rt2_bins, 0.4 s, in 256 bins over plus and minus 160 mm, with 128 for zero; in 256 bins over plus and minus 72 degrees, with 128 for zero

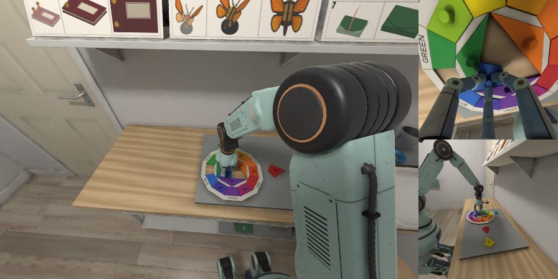R 421 77 49, -3 -1 -100, -85 -53 3, 14, tips 0 -13 146, 14 8 147, -13 8 147. Base. Camera 55 200 660, 68 -9 -72, -13 -99 0

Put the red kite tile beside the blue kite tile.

0 128 125 144 129 124 130 198 128 124 128 131 130 128 125 130 128 128 128 128
